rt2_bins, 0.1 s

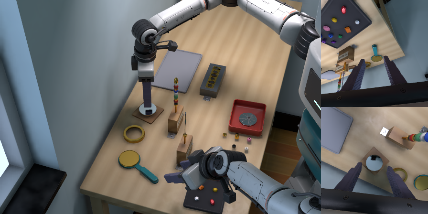R 467 -474 84, 0 0 -100, 28 96 0, 70. L 484 -114 130, 31 -60 -74, 89 46 0, 52. Base. Camera 763 709 1279, -19 -67 -72, -96 29 -2

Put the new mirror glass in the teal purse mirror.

0 128 128 122 128 128 128 115 128 128 128 128 128 128 152 128 128 128
